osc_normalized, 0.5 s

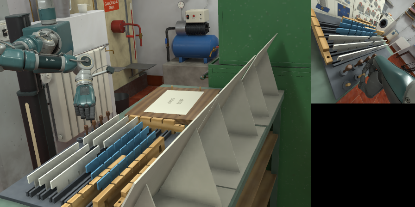R 334 -445 50, 1 0 -100, 22 -98 0, 0, tips 18 36 106, 19 55 108, 6 44 66, -10 40 59, -21 40 53. Base. Camera 723 -1660 551, -12 93 -34, 99 10 -7

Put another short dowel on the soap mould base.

[0.360, 0.159, 0.456, 0.000, -0.007, 0.304, 0.99, 0.000, 0.000, 0.000, 0.000, 0.000, 0.000, 0.000, 0.000, 0.000, 0.000, 0.000, 0.000, -0.004, 0.010, -0.008, 0.000, 0.000, 0.000]
